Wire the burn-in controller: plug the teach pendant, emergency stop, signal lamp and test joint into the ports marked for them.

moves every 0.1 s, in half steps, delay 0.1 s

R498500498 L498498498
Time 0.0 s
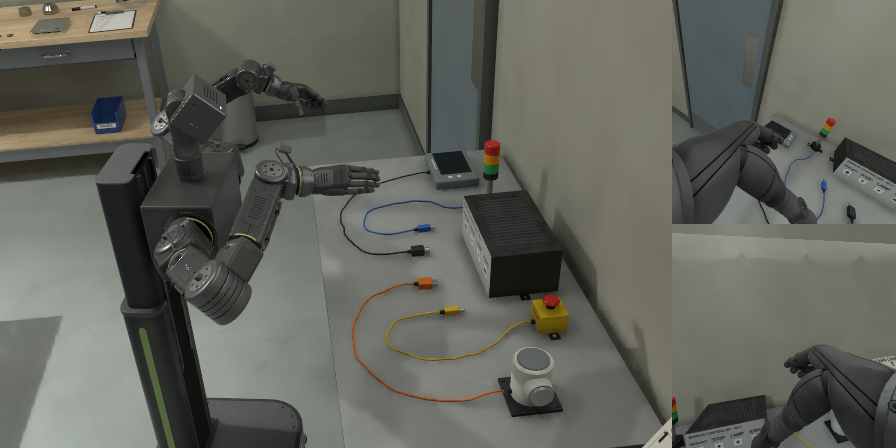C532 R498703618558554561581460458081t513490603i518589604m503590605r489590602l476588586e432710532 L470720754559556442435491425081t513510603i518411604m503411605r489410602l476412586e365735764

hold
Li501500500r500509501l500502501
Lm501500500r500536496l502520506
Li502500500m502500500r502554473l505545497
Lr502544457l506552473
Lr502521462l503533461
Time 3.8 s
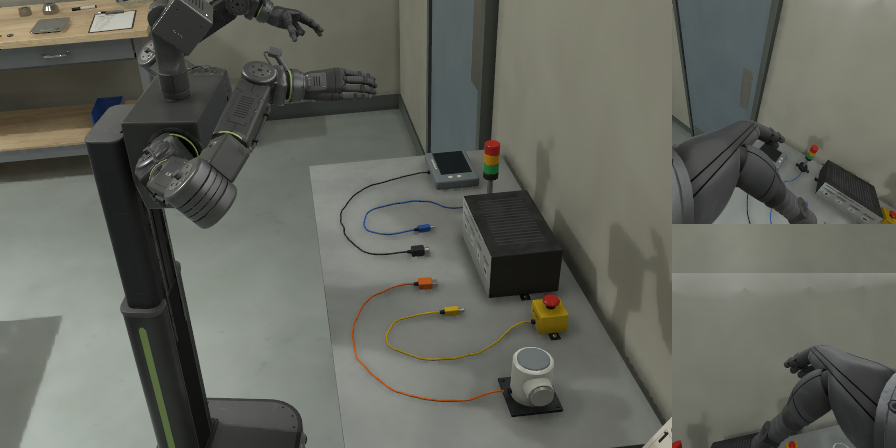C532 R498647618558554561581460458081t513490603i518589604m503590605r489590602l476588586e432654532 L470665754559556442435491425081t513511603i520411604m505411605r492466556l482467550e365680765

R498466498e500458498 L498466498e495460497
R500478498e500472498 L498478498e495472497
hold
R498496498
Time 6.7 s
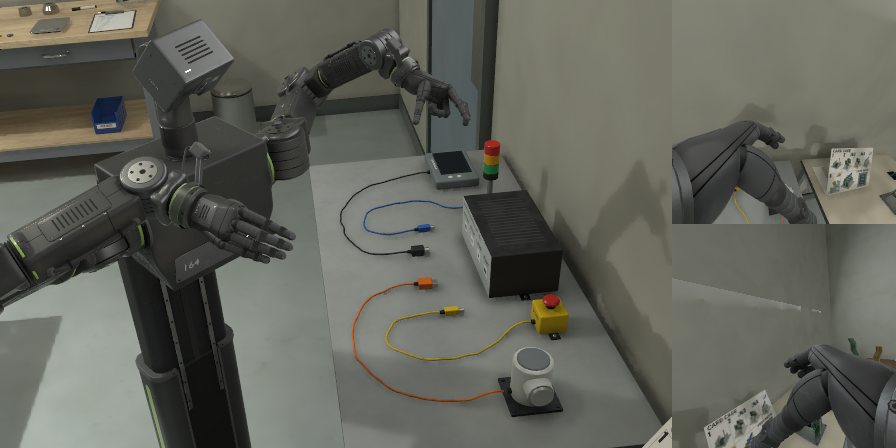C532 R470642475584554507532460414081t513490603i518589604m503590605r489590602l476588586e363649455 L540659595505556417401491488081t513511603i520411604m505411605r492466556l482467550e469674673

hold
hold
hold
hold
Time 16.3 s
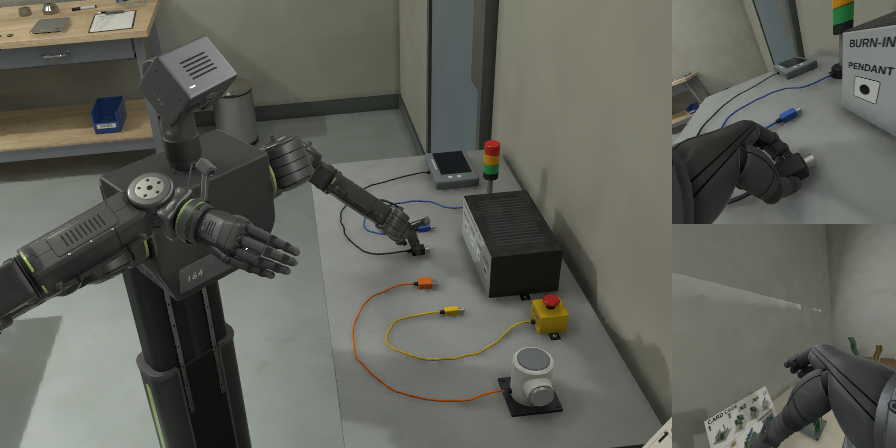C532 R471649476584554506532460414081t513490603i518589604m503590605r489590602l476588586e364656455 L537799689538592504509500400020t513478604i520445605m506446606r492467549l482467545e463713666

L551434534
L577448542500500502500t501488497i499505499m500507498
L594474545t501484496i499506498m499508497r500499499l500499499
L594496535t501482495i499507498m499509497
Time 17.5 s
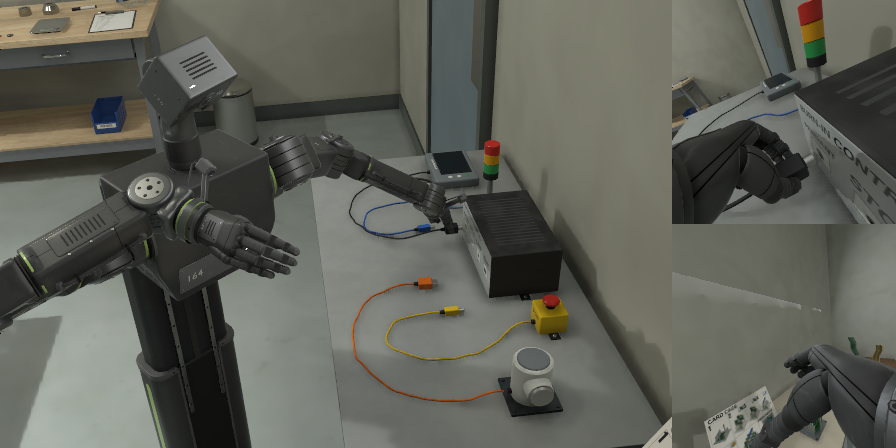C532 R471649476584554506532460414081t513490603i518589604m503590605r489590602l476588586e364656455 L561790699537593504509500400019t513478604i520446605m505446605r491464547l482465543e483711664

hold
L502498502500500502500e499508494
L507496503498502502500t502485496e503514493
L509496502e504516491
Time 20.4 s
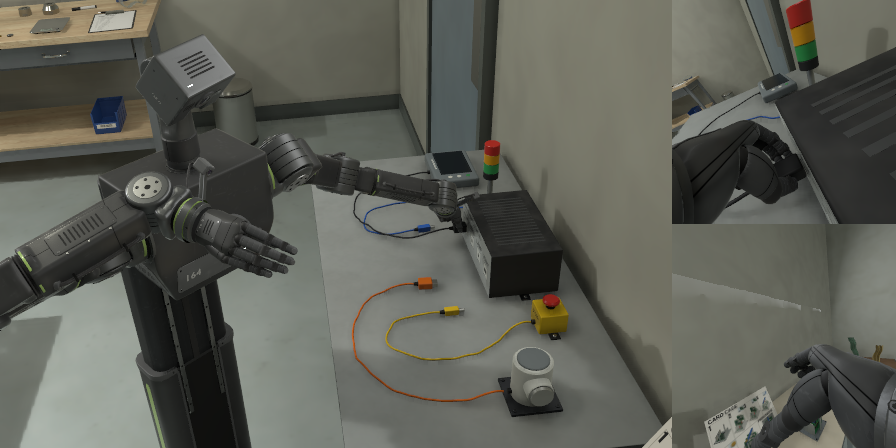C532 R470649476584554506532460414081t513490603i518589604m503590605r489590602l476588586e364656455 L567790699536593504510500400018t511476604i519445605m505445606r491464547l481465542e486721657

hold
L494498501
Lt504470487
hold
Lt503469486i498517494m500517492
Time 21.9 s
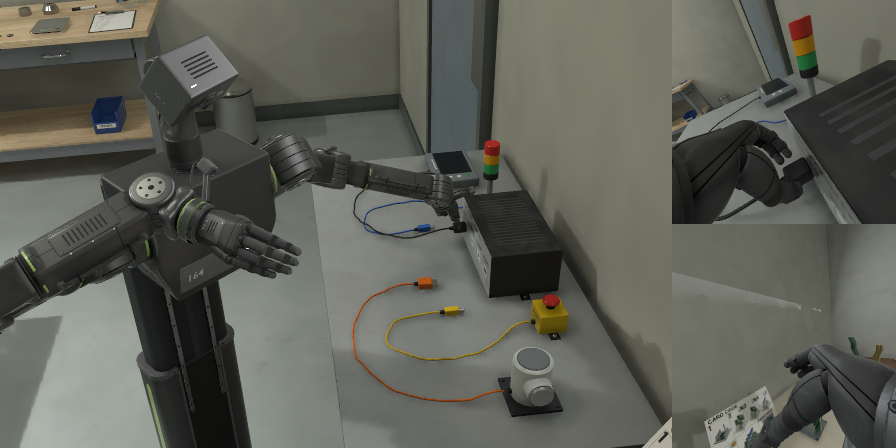C532 R471649476584554506532460414081t513490603i518589604m503590605r489590602l476588586e364656455 L563779695536593503507500400031t512483605i520440605m505439606r491466550l481467545e478717662

L475426413502520518500t500499500e488398548
L481442396501528524500r500500502e517388539
L484448383502528526500l501501502e537380529
L485448374502528526500r500500502l500500501e551384515
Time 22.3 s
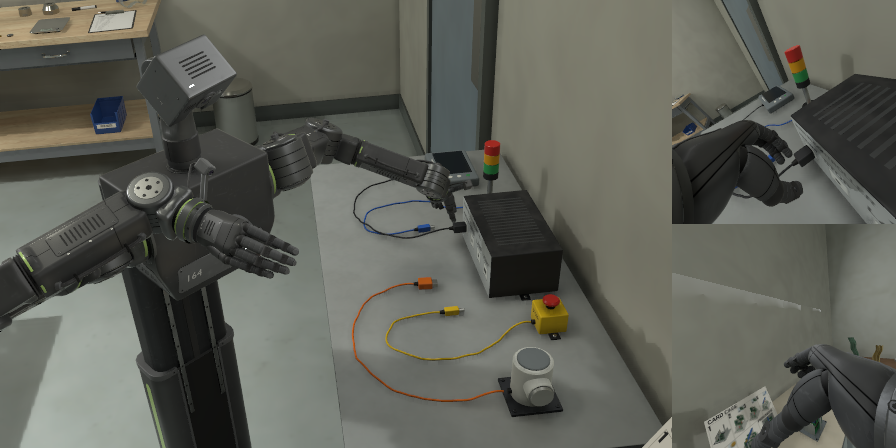C532 R471649476584554506532460414081t513490603i518589604m503590605r489590602l476588586e364656455 L559768678524597501492503400030t512482605i520440605m505440606r492466553l482467549e478699670

L482448371502526526500l500500501e558392504
L481446369502526526500r500500502l500500501e566402492
Re500500500 L481448369502526526500e568416483
L482448371502526526500e577414469
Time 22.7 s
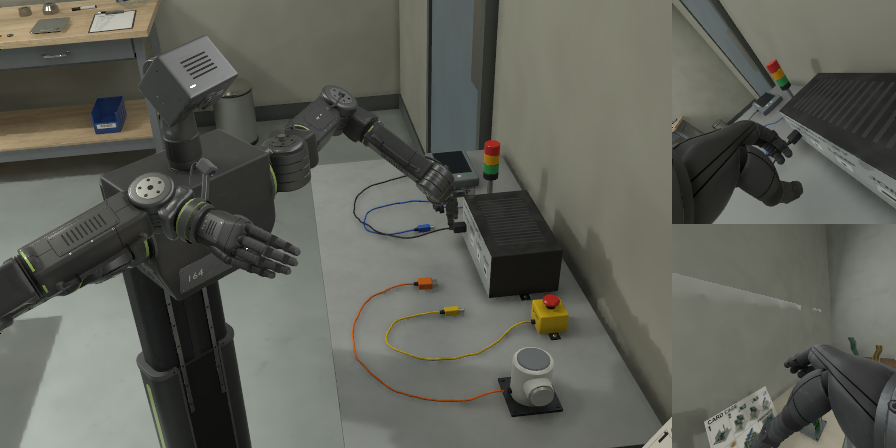C532 R471649475584554506532460414081t513490603i518589604m503590605r489590602l476588586e364656455 L556760659512599500479503402030t512482605i520440605m505440606r492466555l482467550e488681669

L484448370502526526500r500500501e587406456
L483450369502526526500e593398440
L483456367501528524500e591408431
L483478369498530517500e581442433
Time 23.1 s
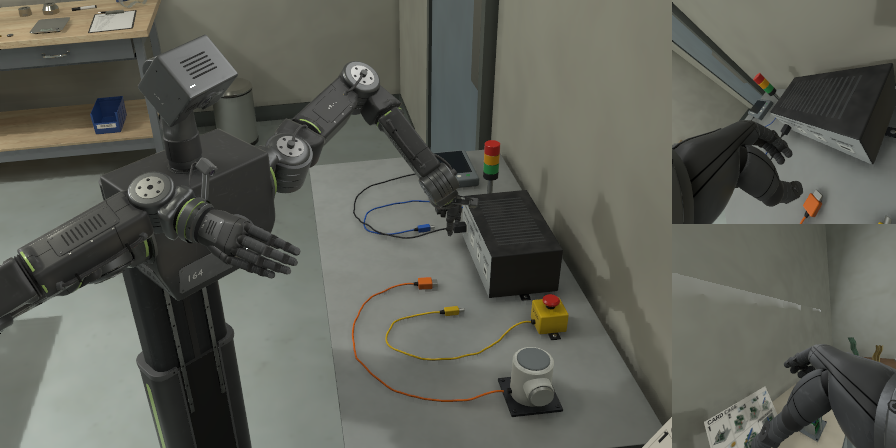C532 R471649475584554506532460414081t513490603i518589604m503590605r489590602l476588586e364656455 L553751637497600502464501407030t512482605i520440605m505440606r492466555l482467550e503665660

L487500376495530507500e569476442
L493528393490528492500e558504455
L497552411485528479500e546528467
L499570422481528469500
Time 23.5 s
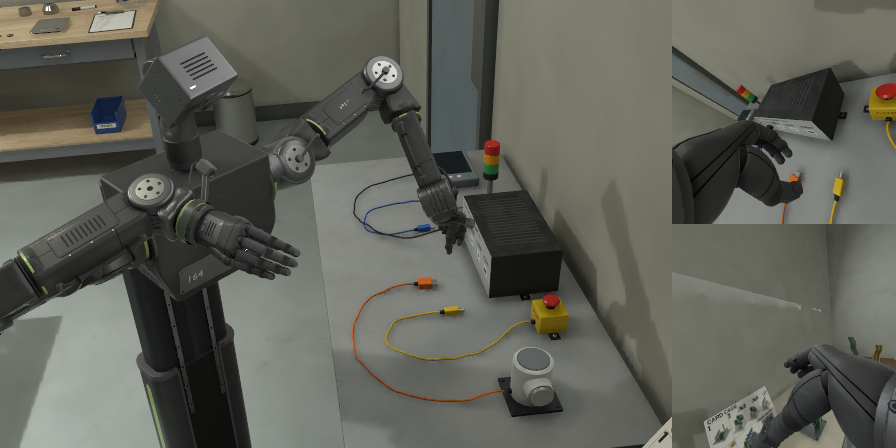C532 R471649475584554506532460414081t513490603i518589604m503590605r489590602l476588586e364656455 L552754617499600499448498415030t512482605i520440605m505440606r492466555l482467550e514664651

L501580428480528465500
L503584430480526464500
L503584432480526464500
L505586431480526464500
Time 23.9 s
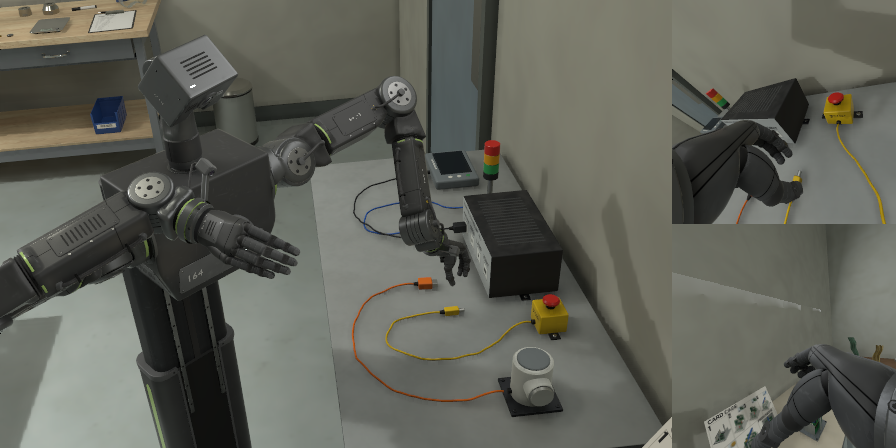C532 R471649475584554506532460414081t513490603i518589604m503590605r489590602l476588586e363656455 L553768605518597486435501424030t512482605i520440605m505440606r492466555l482467550e520677648

L503584432480526464500
L503578440480526465500
L501570449482524467500e498592482
L498560462483520471500e479592497
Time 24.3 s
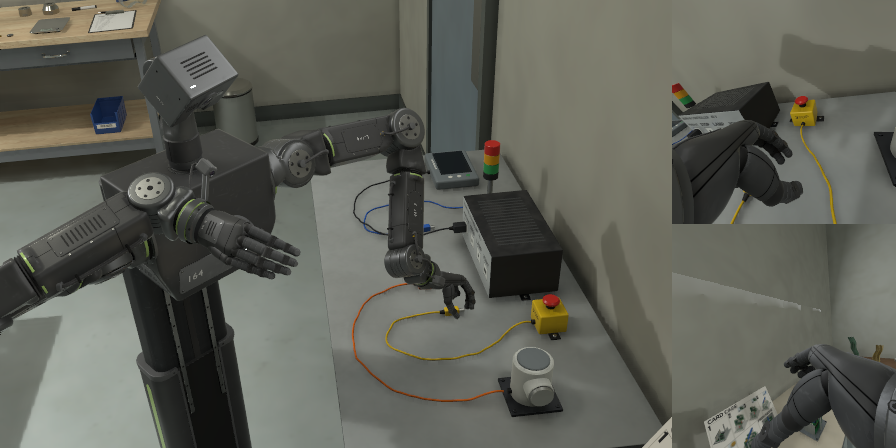C532 R471649475584554506532460414081t513490603i518589604m503590605r489590602l476588586e363656455 L555782593533590471425507435030t512482605i520440605m505440606r492466555l482467550e522693643

L494552481486510474500e460590513
L490540502488494482500e451578521
L488528519492474493500e453566519
L488516527496464501500e460552513
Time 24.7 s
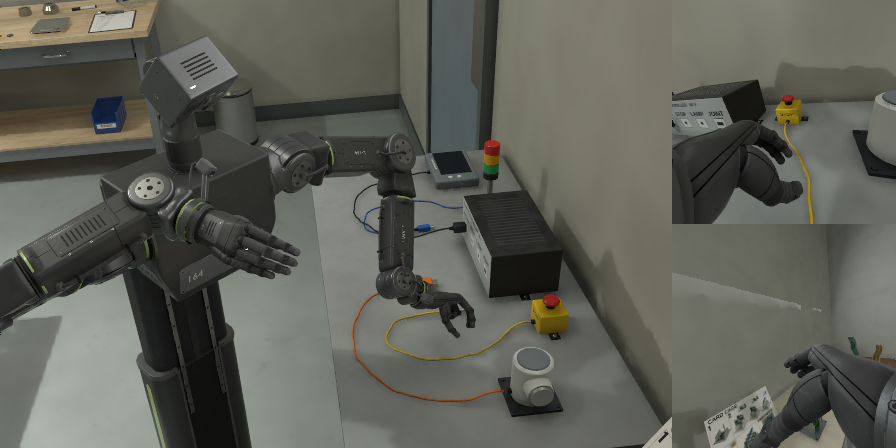C532 R471649475584554506532460414081t513490603i518589604m503590605r489590602l476588586e363656455 L554790591543584465426510433030t512482605i520440605m505440606r492466555l482467550e515707646

L486510521497464505500e447556518
L486506520497470507500e398584531
L488504529497468507500e337620532
L487498552499462506500e286646506
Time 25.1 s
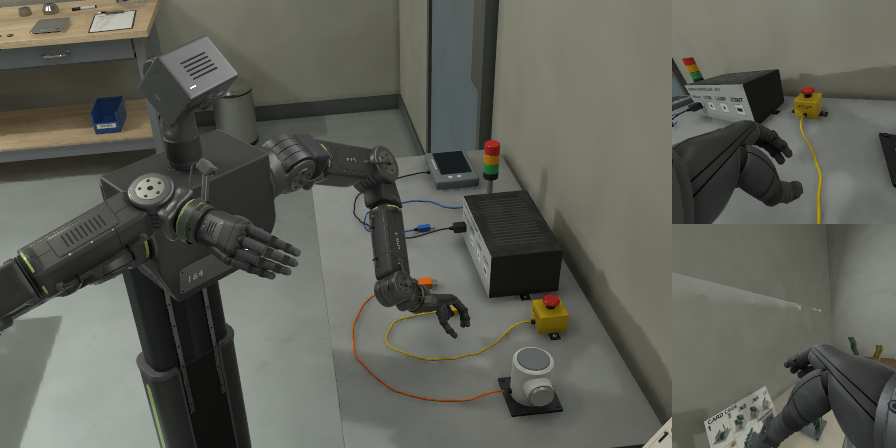C532 R471649475584554507532460414081t513490603i518589604m503590605r489590602l476588586e363656455 L552791594545585472440505420030t512482605i520440605m505440606r492466555l482467550e500720650

L484496567501456506500e272652458
L481496570501452506500e289640407
L477500564501452506500e327620368
L480500558499452506500e369596345
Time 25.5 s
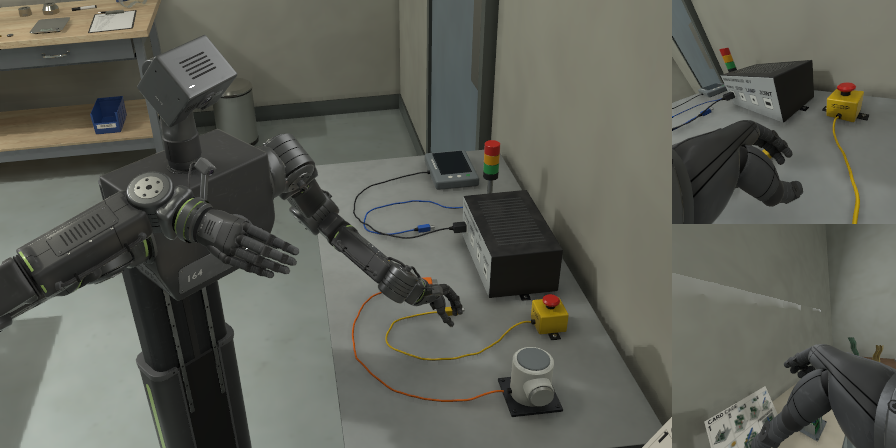C532 R470649476584554506532460414081t513490603i518589604m503590605r489590602l476588586e364656455 L550791607546587484463503407030t512482605i520440605m505440606r492466555l482467550e464743640

L479502554500452508500e406574334
L481502553500452508500e443556332
L481502551500454508500e471540341
L484500547499458506500e494526360
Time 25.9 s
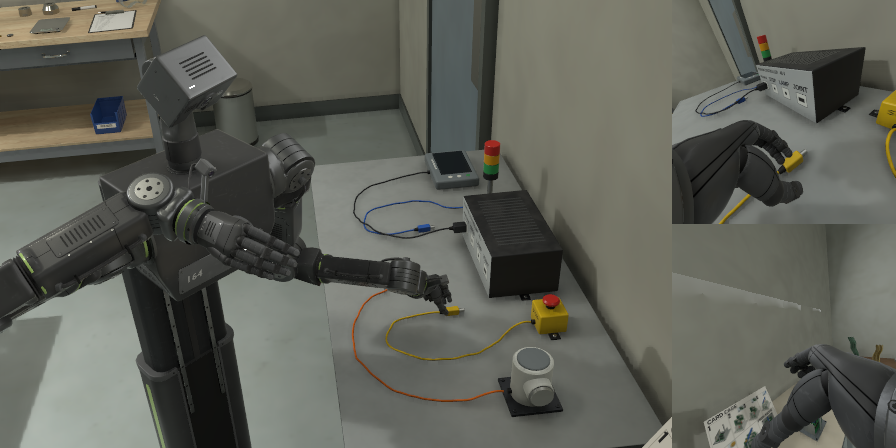C532 R471649475584554506532460414081t513490603i518589604m503590605r489590602l476588586e364656455 L546791618543590498494500400030t512482605i520440605m505440606r492466555l482467550e451754613

L486500538499464506500e509516385
L492500526499474504500e514508417
L495500515500482502500e515504446
hold
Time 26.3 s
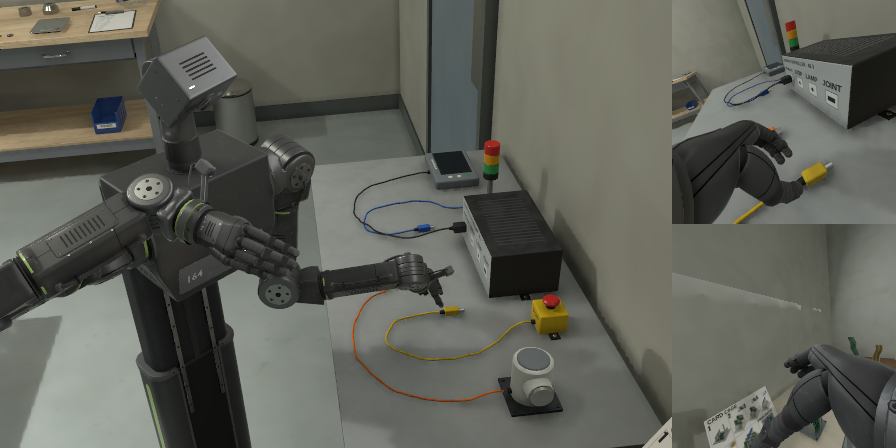C532 R471649475584554506532460414081t513490603i518589604m503590605r489590602l476588586e364656455 L544791623541591503509500400030t512482605i520440605m505440606r492466555l482467550e452756598

hold
L502498500500500500500
hold
hold
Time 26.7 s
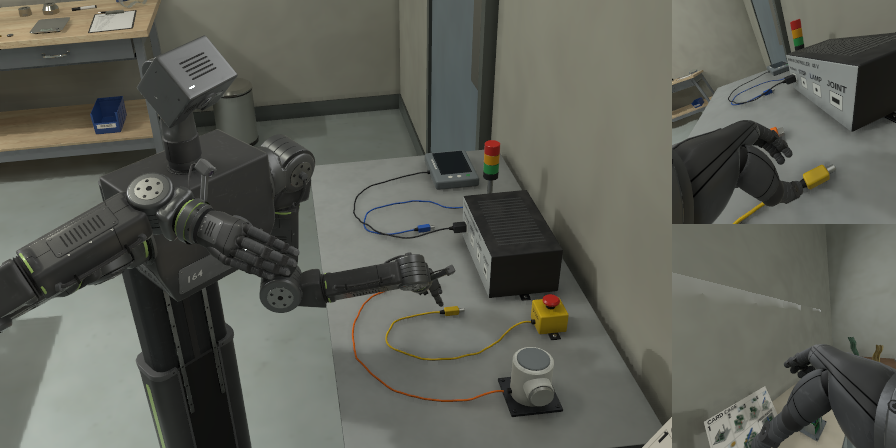C532 R470649475584554506532460414081t513490603i518589604m503590605r489590602l476588586e364656455 L544791623540591504510500400030t512482605i520440605m505440606r492466555l482467550e453756596

L510506500
L518516500e519502512
L529528500e530502526
L533538501e533502538
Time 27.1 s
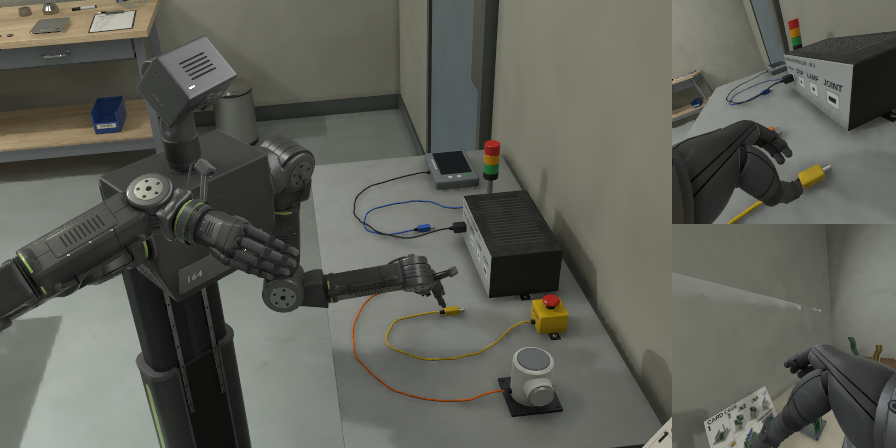C532 R470649475584554507532460414081t513490603i518589604m503590605r489590602l476588586e364656455 L548794623540591504510500400030t512482605i520440605m505440606r492466555l482467550e455757598

L529540502e531500538
L519538504e523500528
L509528502
L504520501
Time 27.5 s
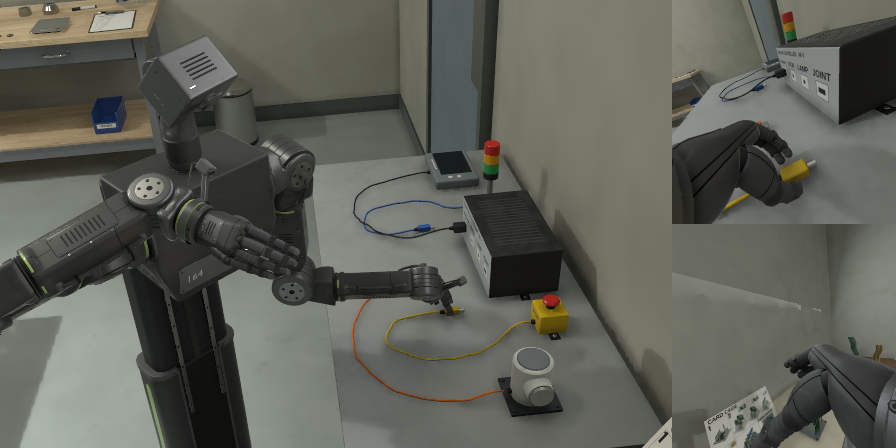C532 R471649475584554506532460414081t513490603i518589604m503590605r489590602l476588586e364656455 L551800623540591504510500400030t512482605i520440605m505440606r492466555l482467550e460757603

hold
hold
Lm500499500
Lt500495500i500506500m500506500
L498502502
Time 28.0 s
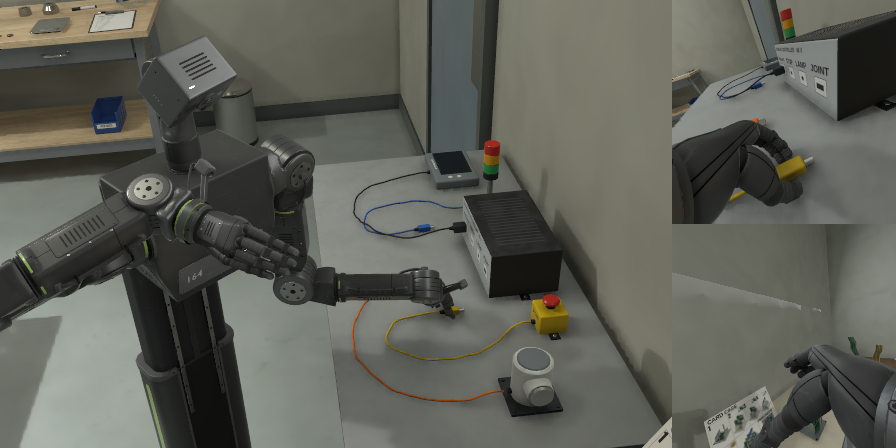C532 R470649475584554506532460414081t513490603i518589604m503590605r489590602l476588586e364656455 L552801623541591504510500400028t512481605i520441606m505440606r492466555l482467550e460757603

Lt500495500i500506500
Lt500495500i500505500m500506500
Lt500496500
Lt500496500
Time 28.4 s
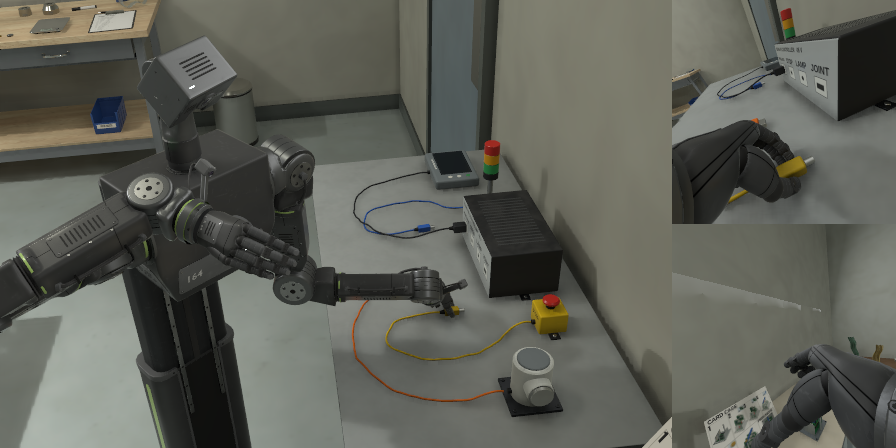C532 R470649475584554506532460414081t513490603i518589604m503590605r489590602l476588586e364656455 L551801623541591504510500400017t513476605i520447606m506447606r492466555l482467550e460757603

L500502500t501492498i499505498m499504498
Lt502479492i498511496m499510495r500500498l500500498
Lt503472487i497515494m499513493l501500498
Lt503476490i498513496m499511495r500500497
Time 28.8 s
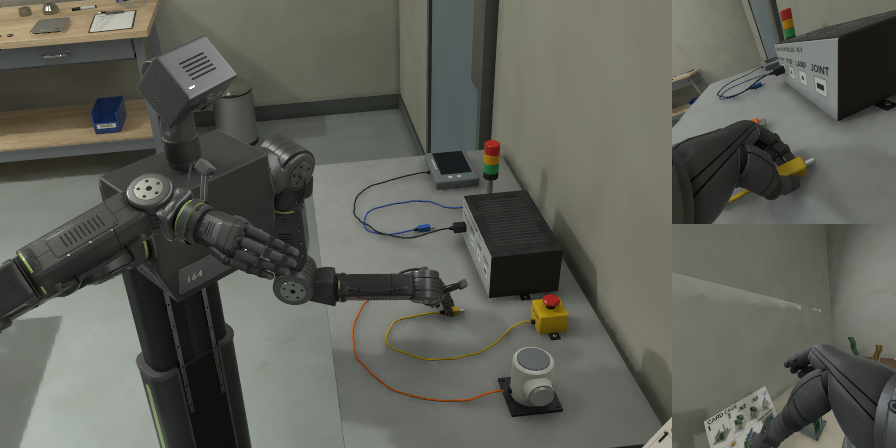C532 R471649475584554506532460414081t513490603i518589604m503590605r489590602l476588586e364656455 L551802623541591504510500400013t513474604i520449605m505448605r492466554l482467548e460757603

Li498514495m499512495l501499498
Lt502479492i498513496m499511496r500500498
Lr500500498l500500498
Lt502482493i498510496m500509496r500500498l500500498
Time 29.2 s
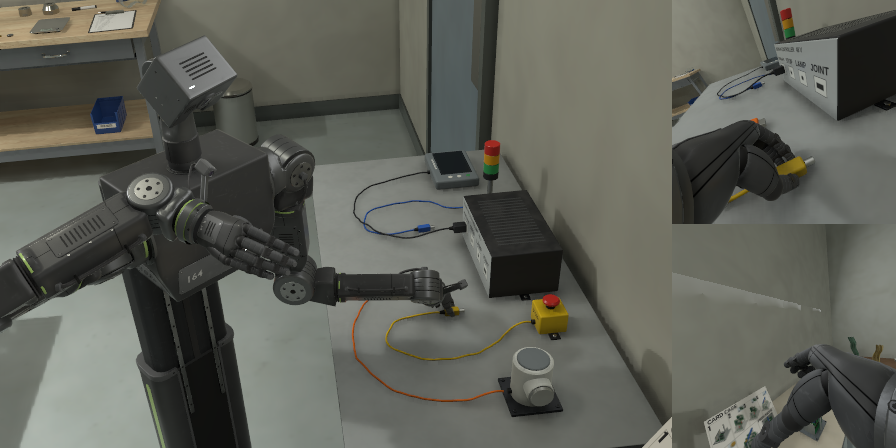C532 R470649475584554506532460414081t513490603i518589604m503590605r489590602l476588586e364656455 L552801623541591504510500400013t513474604i520449606m504449605r492466552l483467546e460757603

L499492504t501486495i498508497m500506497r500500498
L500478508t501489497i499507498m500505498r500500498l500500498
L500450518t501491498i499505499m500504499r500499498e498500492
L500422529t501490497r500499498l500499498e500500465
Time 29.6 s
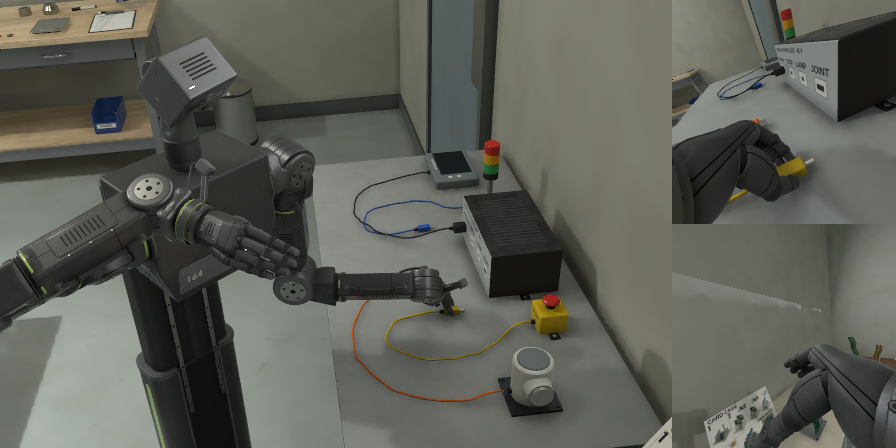C532 R471649475584554506532460414081t513490603i518589604m503590605r489590602l476588586e364656455 L552799624540591504510500400014t512475604i520449606m505449605r492466549l482467544e460757603

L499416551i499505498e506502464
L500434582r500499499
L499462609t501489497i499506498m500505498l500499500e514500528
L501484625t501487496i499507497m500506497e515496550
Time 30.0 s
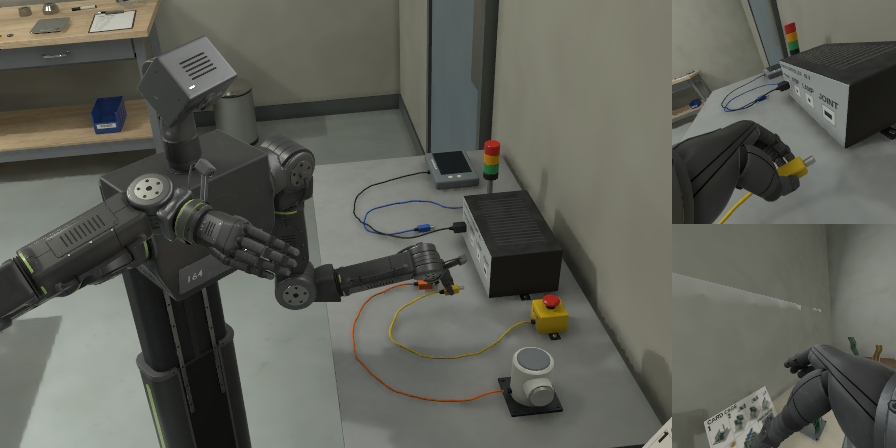C532 R470649475584554507532460414081t513490603i518589604m503590605r489590602l476588586e364656455 L552787633540591503509500400014t512475604i520449605m505448606r492465548l482466543e461757601

L500498629t501486496i498508498m500507497r500499499
L500504629t502483495i498509497m500508497
L500504629500500502500t502480493i498510497m499509496
L499504627t502479493
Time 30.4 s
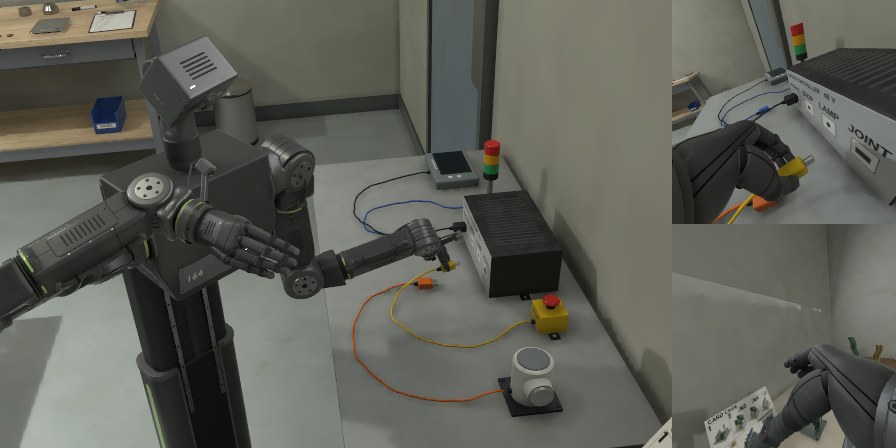C532 R471649475584554506532460414081t513490603i518589604m503590605r489590602l476588586e364656455 L552787655540591503509500400013t512475604i520449606m506449605r492464547l482465543e464755612

L509504623t502482493
L521508614502500500500t502483494i498509496m500508496
L536512590t502485495i499509497m500507497e547476557
L548514559i499508497
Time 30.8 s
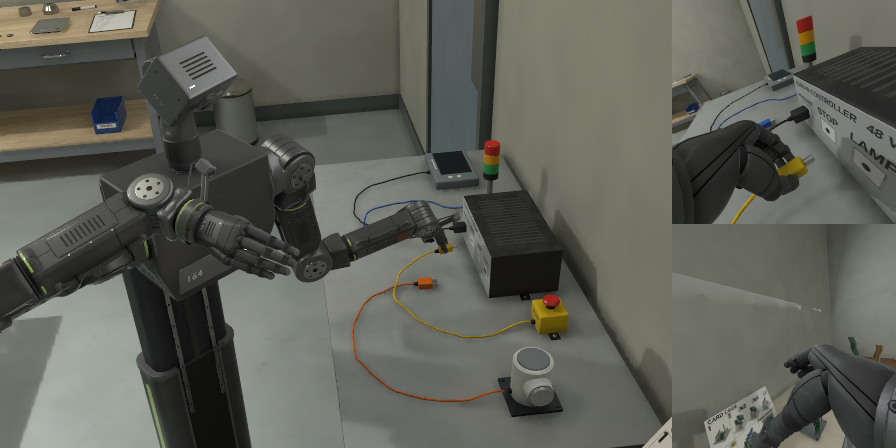C532 R471649475584554507532460414081t513490603i518589604m503590605r489590602l476588586e364656455 L555788676540592503509500400013t512474604i520449605m505449605r492464547l482465543e471752623

L545512529t502483495i499509497
L533506511
L517502502
L506500501t501487496i498507498m500506498
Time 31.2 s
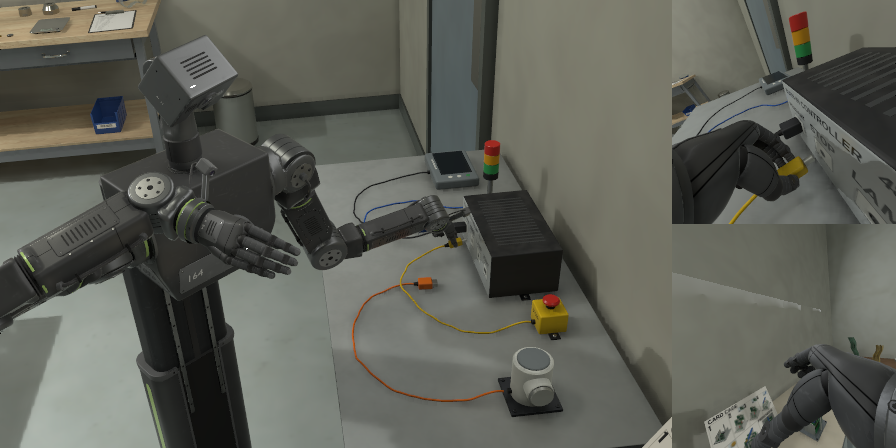C532 R471649475584554506532460414081t513490603i518589604m503590605r489590602l476588586e364656455 L563790681539592504509500400013t512474604i520449605m505449605r492464547l482465543e477749626

Lt501490497i499506498m500504498
hold
Lt501491497i499506498
Lt501490497
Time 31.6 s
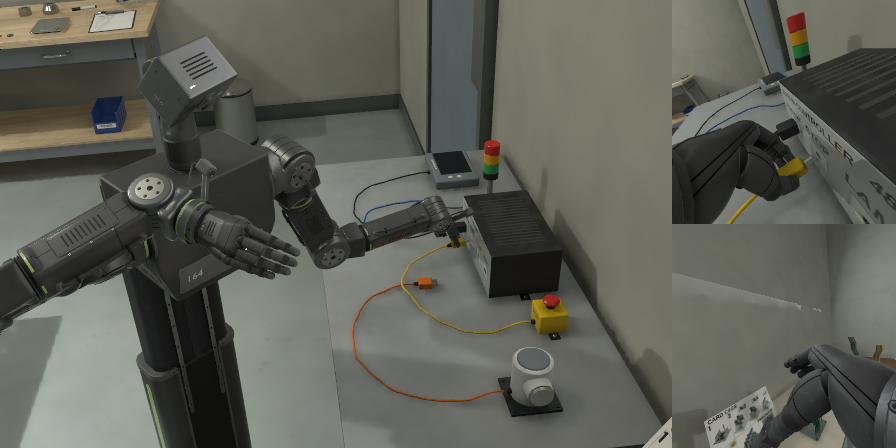C532 R471649475584554506532460414081t513490603i518589604m503590605r489590602l476588586e364656455 L563790681540592504509500400014t512475604i520449605m505448605r492464547l482465543e478749626

L498498500500500502500t501487496i499506498m500505498
L498498500499500506500t502485496i499508498m500506498
L500496502498500511500t502483495i499508497m500507497
L501496504498500517500t502484495
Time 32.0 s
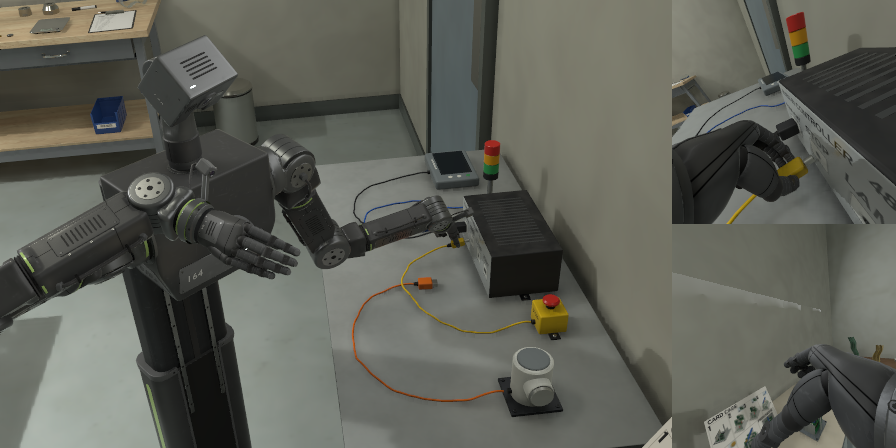C532 R471649475584554506532460414081t513490603i518589604m503590605r489590602l476588586e364656455 L563790681537593504509501400013t512474604i520449606m505448605r492464547l482465543e479749626

L503496503498500519500t502485495
L501498504498500521500t502487496m499506498
L502496502498500519500
L500496502498498519500
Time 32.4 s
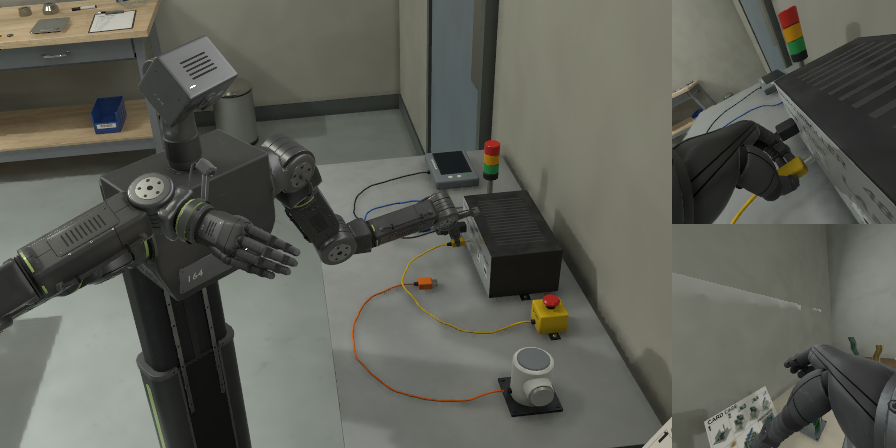C532 R471649475584554506532460414081t513490603i518589604m503590605r489590602l476588586e364656455 L563790682526597503509501400013t512475604i520449605m505448605r492464547l482465543e483747628

L500496502497498515500
L498498502498500511500t501487496i499507498
L498498502499500506500
hold
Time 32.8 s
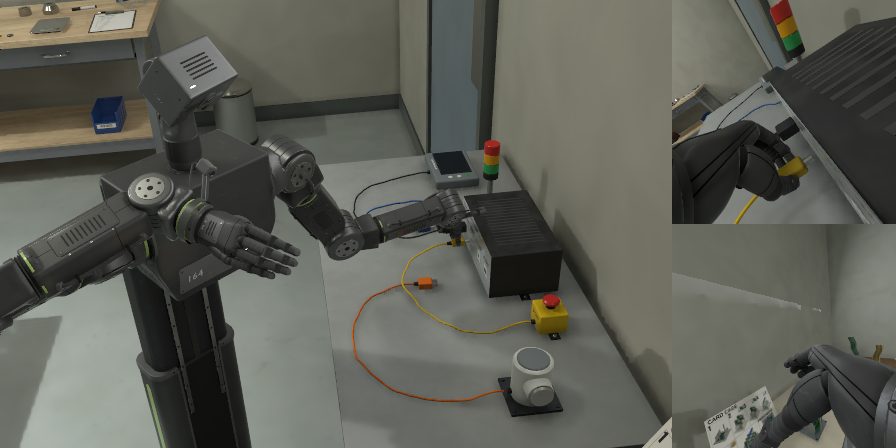C532 R471649475584554506532460414081t513490603i518589604m503590605r489590602l476588586e364656455 L563790682518598502510500400013t512475604i520449605m505448606r492464547l482465543e487745629

hold
hold
L502498500501500504500t501488497
L504498499499498506500i498507498m500505498
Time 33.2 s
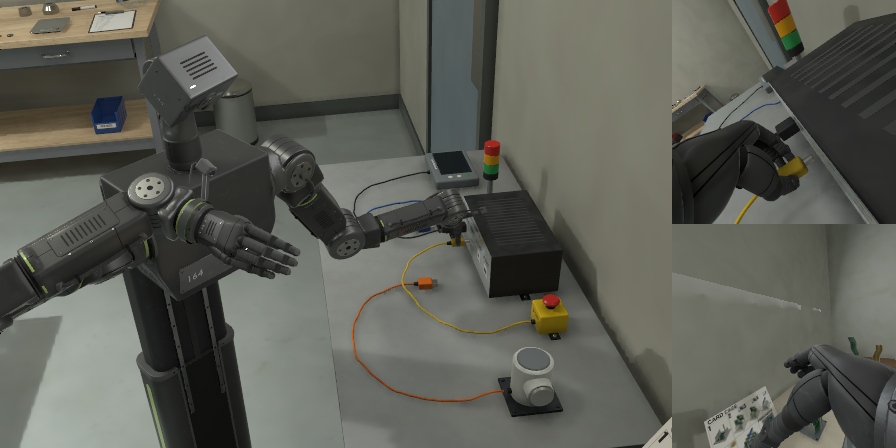C532 R471649475584554506532460414081t513490603i518589604m503590605r489590602l476588586e364656455 L563790682517598502510501400013t512475604i520449605m505448606r492464547l482465543e487745629

L506498501499498506500t501489497
L504498501i499506498
L506498501t501489497
L506498501t501490497i499505498m500504498
